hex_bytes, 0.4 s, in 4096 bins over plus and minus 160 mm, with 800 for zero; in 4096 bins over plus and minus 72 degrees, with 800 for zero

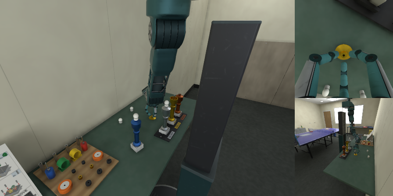R 46 657 953, 0 100 0, -62 0 -79, 31, tips 0 -24 152, 21 12 152, -20 12 152. Base. Camera 697, 0 47 88, 100 -1 0

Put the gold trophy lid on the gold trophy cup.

8037FC8AC800800800C98800800800800800800800800800800800800
